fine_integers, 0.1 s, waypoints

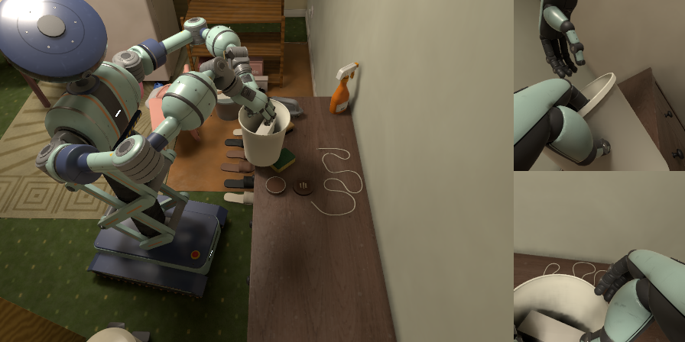R 589 65 308, 4 28 -96, 98 -21 -2, 52, tips 15 13 124, 21 80 125, 4 80 126, -12 81 121. L 532 161 210, 23 -39 -89, -47 76 -45, 0, tips 15 -40 123, 21 -57 124, 4 -50 124, -13 -51 121. Camera 769 -703 1043, -15 59 -80, 98 21 -3
58950,6504,30823,-22803,-18347,-3066,5164,1478,1331,12435,2138,7986,12541,428,8004,12556,-1234,8070,12123,53160,16148,21010,-8074,28379,-6865,0,1519,-4008,12349,2096,-5664,12366,417,-5001,12445,-1252,-5055,12123

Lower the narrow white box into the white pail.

57040,-3055,31654,-23292,-18703,-3053,5183,1484,1248,12435,2143,7992,12539,431,8011,12552,-1231,8089,12125,55327,11601,20935,-8186,28271,-6867,0,1241,-5835,11544,1965,-4585,11888,492,-4036,11866,-1210,-4822,12015
